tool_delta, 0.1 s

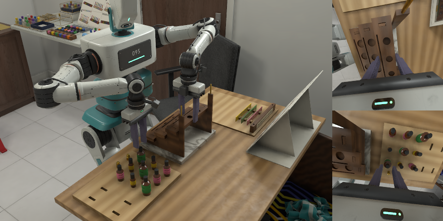R -128 801 1126, 0 100 0, -60 0 -80, 34. L 73 778 1270, 0 100 0, 80 0 -60, 56. Base. Camera 922, -2 51 86, 100 3 0

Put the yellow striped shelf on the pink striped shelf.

R500500500 L500500501500500500513 B500500500
